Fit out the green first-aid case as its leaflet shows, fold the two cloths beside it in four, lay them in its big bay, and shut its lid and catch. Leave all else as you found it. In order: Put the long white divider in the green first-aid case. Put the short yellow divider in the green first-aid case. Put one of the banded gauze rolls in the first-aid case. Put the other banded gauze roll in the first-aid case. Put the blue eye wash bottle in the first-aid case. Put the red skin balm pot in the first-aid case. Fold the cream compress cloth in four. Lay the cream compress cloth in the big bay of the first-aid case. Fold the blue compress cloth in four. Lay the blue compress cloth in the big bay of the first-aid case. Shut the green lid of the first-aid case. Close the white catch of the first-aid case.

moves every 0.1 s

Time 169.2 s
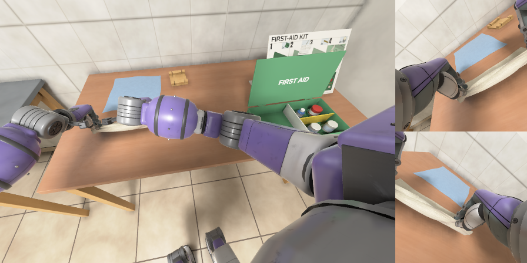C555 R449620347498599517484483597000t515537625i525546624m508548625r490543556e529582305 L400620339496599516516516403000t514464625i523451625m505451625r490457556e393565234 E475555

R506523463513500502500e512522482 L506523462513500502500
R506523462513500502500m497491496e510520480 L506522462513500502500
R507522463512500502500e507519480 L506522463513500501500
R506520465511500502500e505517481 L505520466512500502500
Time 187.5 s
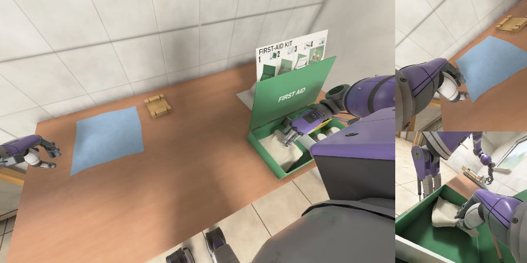C555 R590627323474596488413471459000t513537625i524549625m509550626r490543556e611544290 L387609299500600499533500406022t515472625i524435626m506434626r490460566e383550202 E475555

R512512506498500504500
R504504503
hold
hold
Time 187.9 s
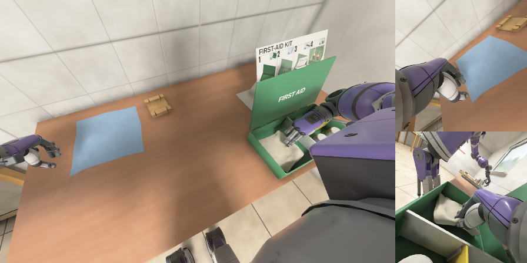C555 R595631325469594485415465460000t513537625i524549625m509550626r490543556e607552293 L387609299500600499533500406022t515472625i524435626m506434626r490460566e383550202 E475555

R500500500 L497504512t500502500i500498500m500498500
Rt503514495i499498499m498496497r500500502 L494509525t500508500i500492500m500492500
Rt502499498i501511501m498508499r500498506 L491513536500499500500t500513500i500487500m500487500
Rt502489499i501519500m499518499r500499507 L490515543t500512500i500488500
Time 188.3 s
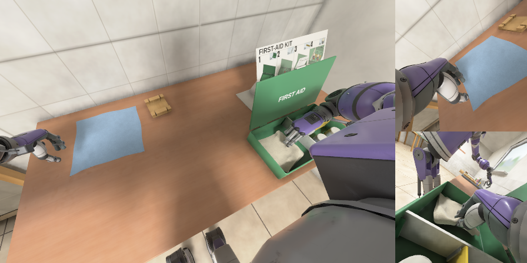C555 R595631325469594485415466460000t514538625i524551626m508552626r490542558e608552293 L385613308500600499534499406036t515478625i524428626m506428626r490460566e384555211 E475555

Rt501485499i500518500m499518499r500500507 L489516546m500493500
R501500500501500498500i499513499m499513500r500499505 L489517547501499500500
R502502501505500489500t500494500m499505500 L489517543
R502503501510500479500t500499501r500499502 L491518537
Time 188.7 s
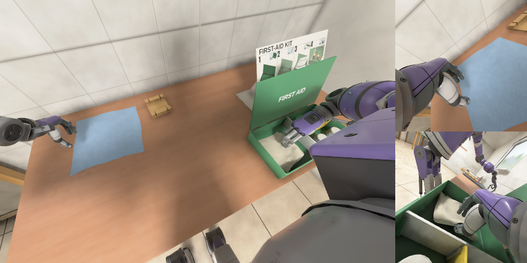C555 R595632326475596488413473459031t515524624i524569625m506570625r490540565e610548291 L380620327501600499535499406050t515486625i524421626m506421626r490460566e390562229 E475555

R502503500513500473500 L494522525e514507529
R502502500514500472500 L496527514e511507518
R502498501512500477500 L497527505e509509509
R501492502510500481500 L500526502
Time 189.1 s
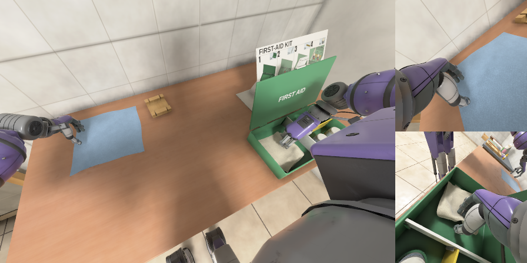C555 R598633326510599504410511457031t515524625i523570625m506570625r490540566e616533284 L379629334501600499535499406050t515486625i524421626m506421626r490460566e396566239 E475555

R500479501506500489500 L500515500
R498468499t500498499i500502500m500502500 L500507499
R494462499t500492499i500507500m500507500
R488464499500501501500t500490500i500509501m500509501
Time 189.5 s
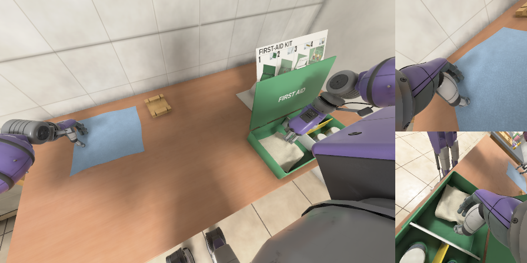C555 R597621327524596512413526459035t515522624i523572625m506572625r490540566e618523279 L378634334500600500535500406050t515486625i524421626m506421626r490460566e397567240 E475555

R473473498501503501500m500507500
R457483497503506502500m500504500
R447489497504507503500i500501500
R443492497504507503500
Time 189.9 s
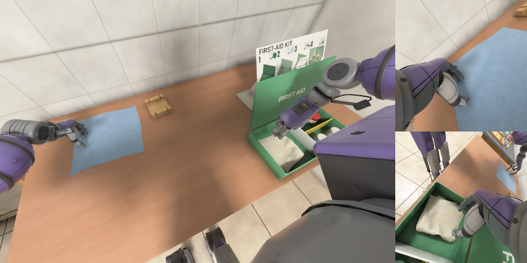C555 R581612326523596514410526466050t515514625i523579626m506579625r490540566e619519277 L378634334500600500535500406050t515486625i524421626m506421626r490460566e397567239 E475555

R442494497503507503500
R443495497503507503500
R443496499503507503500
R442498502503507503500
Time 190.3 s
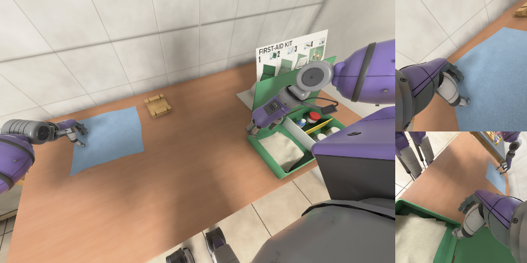C555 R557610326521596516406524477050t515514625i523579626m506579625r490540566e617525282 L378634334500600500535500406050t515486625i524421626m506421626r490460566e397567240 E475555

R442499504503506503500
R442500506503506503500
R443502507502511503500e477540528
R442503508501518504500
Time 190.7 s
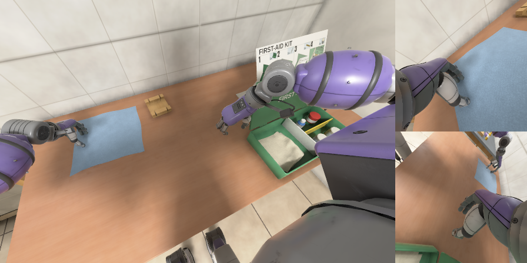C555 R532610328519597518403521488050t515514625i523579626m506579625r490540566e610542293 L378634334500600500535500406050t515486625i524421626m506421626r490460566e397567240 E475555

R444503509500522505500
R443505510499523505500
R444505511500522505500
R444505511500522505500
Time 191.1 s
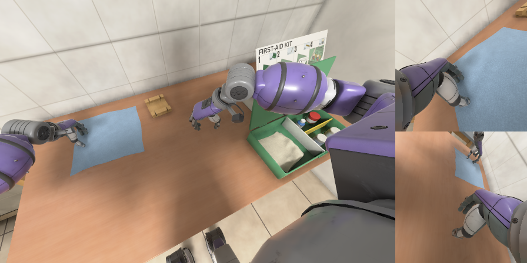C555 R507612332517598511403515520050t515514625i523579626m506579625r490540566e594559304 L378635334500600500535500406050t515486625i524421626m506421626r490460566e397567240 E475555

R445506512500522505500
R443507513500521505500
R444508513500520504500e445524512
R446508512500520504500
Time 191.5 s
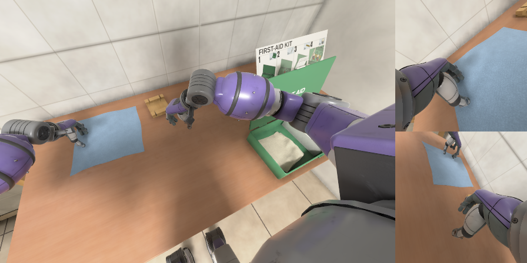C555 R486614337514599506411509545050t515514625i523579626m506579625r490540566e571571311 L378635334500600500535500406050t515486625i524421626m506421626r490460566e397567240 E475555

R445508513500519504500
R446508513500519504500
R446508513500519504500
R446509513500519504500
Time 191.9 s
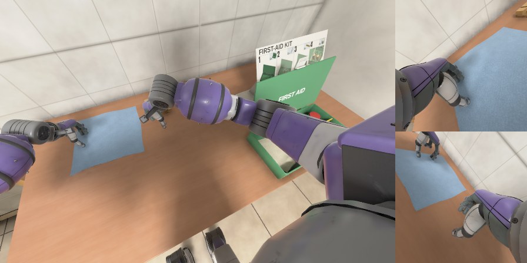C555 R459617343509600502430505571050t515514625i524579626m506579625r490540566e546577311 L378635334500600500535500406050t515486625i524421626m506421626r490460566e397567240 E475555

R445510513500519504500
R445509513501519504500
R446510513501520504500e437488486
R448512512500519504500e437479486
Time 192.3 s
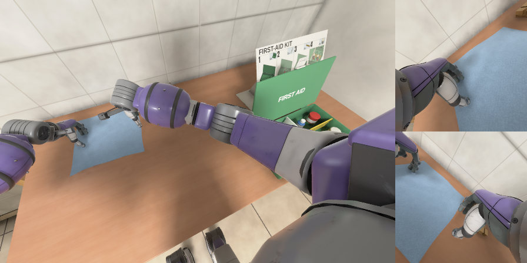C555 R435620349503600500452501588050t515514625i524579626m506579625r490540566e519575307 L378635334500600500535500406050t515486625i524421626m506421626r490460566e397567240 E475555

R463519509500513503500e453479488
R480525506501507502500e469484490
R493530504501504501500e482492491
R499530502e489498493
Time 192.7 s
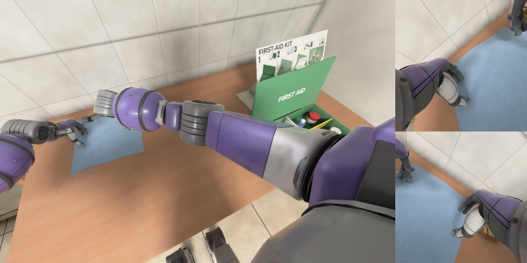C555 R424630351500600500465500594050t515514625i524579626m506579625r490540566e503568302 L378634334500600500535500406050t515486625i524421626m506421626r490460566e397567240 E475555

R501520501e495501496
R501507501
hold
R501501500 L500500500
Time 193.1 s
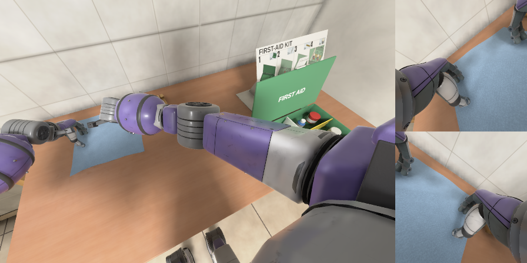C555 R424634351500600500465500594050t515514625i524579626m506579625r490540566e501568301 L378634334500600500535500406050t515486625i524421626m506421626r490460566e397567240 E475555

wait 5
L500499499
hold
hold
hold
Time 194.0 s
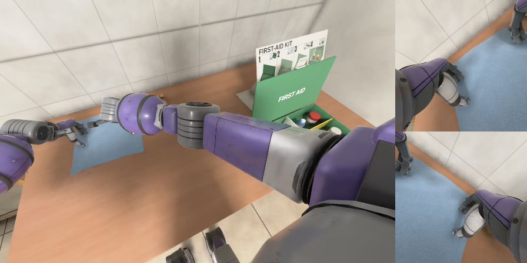C555 R424634351500600500465500594050t515514625i524579626m506579625r490540566e502568301 L378634334500600500535500406050t515486625i524421626m506421626r490460566e397567239 E475555

R500501500 L500502500
R500503500499500500500 L500503501
R500504500 L500504501
R500505501 L500505501
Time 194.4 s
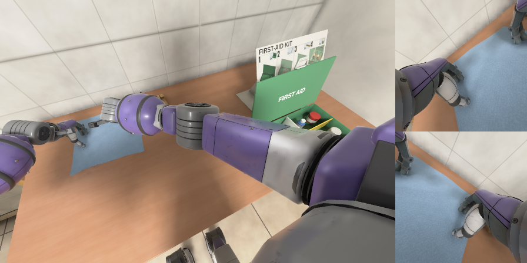C555 R424636351500600499465501594050t515514625i524579626m506579625r490540566e501568300 L378635334500600500535500406050t515486625i524421626m506421626r490460566e397568240 E475555

R500505500 L500505500
R501505500 L500505500
R501506500 L500506500
hold
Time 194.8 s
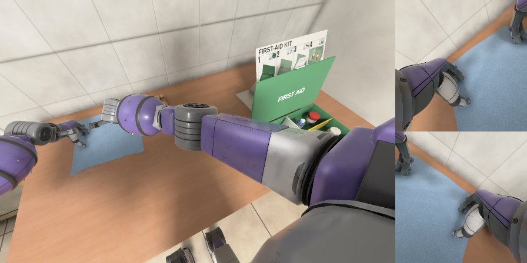C555 R424636352500600500465500594050t515514625i523579626m506579625r490540566e500568300 L378636335500600501535501406050t515486625i524421626m506421625r490460566e397568241 E475555

Ri501501500 L500506499
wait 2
R501505500t500501500
Li500500499m500499500
Rm500500501 Lt501499500
Rt500505500i500495500m500496501 Lt500494500i500505500m500505500
Lm500504500
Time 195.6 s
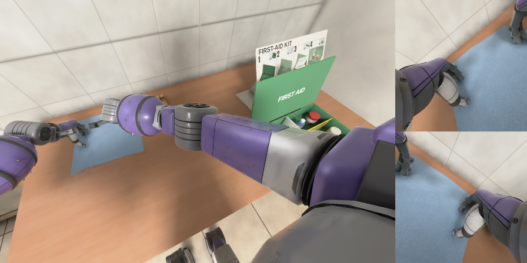C555 R424636352500600500465500594047t515515625i524577626m506578625r490540566e500568300 L378636334500600500535500406048t515486624i523423625m506423625r490460566e397568241 E475555

Ri500495500m500495500 L500505500m500504500
Rt500505500i500495500m500495500 Li500505500m500504500
Ri500495500m500495500 Lt501495500i500505500m500504500
Ri500495500m500495500 Li500505500m500504500
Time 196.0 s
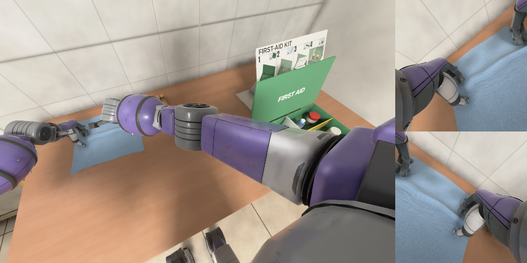C555 R424636352500600500465500594039t514518625i524572626m506572625r490540566e500568300 L378636335500600500535500406041t514484625i524428625m506428625r490460566e398568241 E475555

Rt501505500i500494500m500495500 Lt501495500i500505500m500504500
Rt501505500i500495500m500495500 L500506499t501494500i500505500m500504500
Rt501506500i500494500m500495500 Li500505500m500504500
Rt501506500i500494500m500495500 Lt501493499i500505500m500504500
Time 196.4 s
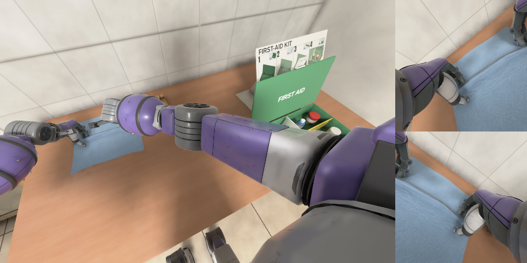C555 R424636352500600500465500594031t515521625i524566626m506566625r490540566e500568300 L378636334500600500535500406035t514482625i524433625m506432625r490460566e397568241 E475555

R501506501t500507500i500494500m500495500 Lt501493499i500505500m500504500
Rt500507500i500494500m500495500 Lt501493499i500505500m500504500
Rt500508499i500494500m500495500 Lt500495500i500505500m500504500
Rt501509499i500494500m500495500 Lt500496500i500505500m500504500
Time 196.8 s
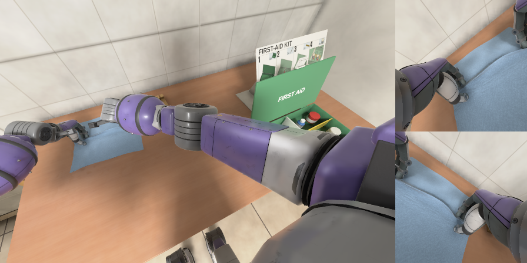C555 R424636352500600499465501594022t514524625i524560626m506561625r490540566e500568300 L378636335500600501535501406024t515476624i524437625m506436625r490460566e398568241 E475555

R502505501t501509499i500494500m500495500 Lt500496500i500505500m500504500
Ri500494500m500495500 Lt500495500i500505500m500504500
Rt500505500i500494500m500495500 Li500505500m500504500
R501506500t500504500i500493499m500495500 Lt500494500i500505500m500504500
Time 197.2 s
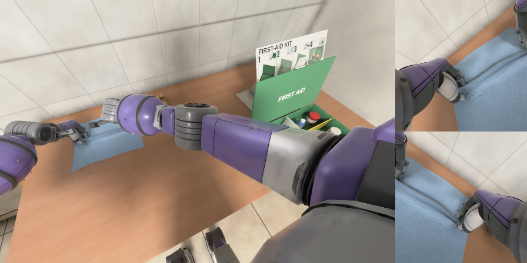C555 R424636352499600500465500594007t515532624i524553626m506555625r490540566e500568300 L378636335500600501535500406017t515473625i524443626m506441625r490460566e397568240 E475555

Rt500505500i500493498m500495500 Lt500494500i500506500m500504500
R501506499t500505500m500495500 Lt500493500i500506500m500505500
Rt500505500m500495500 Lt500493499i500506499m500505500
Rt501503499i499500500m500499499 Lt500491499i500506498m500505500
